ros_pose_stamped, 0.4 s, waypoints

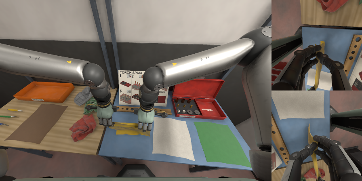R 344 -45 187, -15 2 -99, -98 11 15, 0, tips 0 -8 145, 23 0 145, 0 9 148, -23 -2 146. L 368 149 187, -14 2 -99, 98 -10 -14, 0, tips 0 8 146, 23 3 144, 0 -9 148, -23 -1 146. Base. Head 0 45. Camera 137 1 672, 70 0 -71, 0 -100 0
right_pose: {position: {x: 0.3445, y: -0.0454, z: 0.1873}, orientation: {x: 0.666, y: -0.742, z: -0.057, w: 0.051}}
right_gripper: {position: 0.0000}
right_thumb: {thumb_x: 0.0000, thumb_y: -0.0084, thumb_z: 0.1448}
right_index: {index_x: 0.0230, index_y: -0.0003, index_z: 0.1449}
right_middle: {middle_x: 0.0000, middle_y: 0.0088, middle_z: 0.1477}
right_ring: {ring_x: -0.0230, ring_y: -0.0015, ring_z: 0.1456}
left_pose: {position: {x: 0.3676, y: 0.1486, z: 0.1872}, orientation: {x: -0.741, y: -0.668, z: 0.045, w: 0.056}}
left_gripper: {position: 0.0000}
left_thumb: {thumb_x: 0.0000, thumb_y: 0.0085, thumb_z: 0.1458}
left_index: {index_x: 0.0230, index_y: 0.0031, index_z: 0.1443}
left_middle: {middle_x: 0.0000, middle_y: -0.0088, middle_z: 0.1477}
left_ring: {ring_x: -0.0230, ring_y: -0.0011, ring_z: 0.1457}
base: {forward: 0.0000, left: 0.0000, turn_left: 0.000}
head: {pan: 0.000, tilt: 0.785}

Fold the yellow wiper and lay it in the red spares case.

right_pose: {position: {x: 0.3200, y: -0.0436, z: 0.2134}, orientation: {x: 0.664, y: -0.740, z: -0.075, w: 0.071}}
right_thumb: {thumb_x: 0.0000, thumb_y: -0.0013, thumb_z: 0.1417}
right_index: {index_x: 0.0230, index_y: -0.0008, index_z: 0.1449}
right_middle: {middle_x: 0.0000, middle_y: 0.0003, middle_z: 0.1442}
right_ring: {ring_x: -0.0230, ring_y: -0.0027, ring_z: 0.1451}
left_pose: {position: {x: 0.3425, y: 0.1502, z: 0.2132}, orientation: {x: -0.739, y: -0.666, z: 0.064, w: 0.077}}
left_thumb: {thumb_x: 0.0000, thumb_y: -0.0012, thumb_z: 0.1417}
left_index: {index_x: 0.0230, index_y: 0.0038, index_z: 0.1443}
left_middle: {middle_x: 0.0000, middle_y: 0.0001, middle_z: 0.1444}
left_ring: {ring_x: -0.0230, ring_y: 0.0000, ring_z: 0.1452}
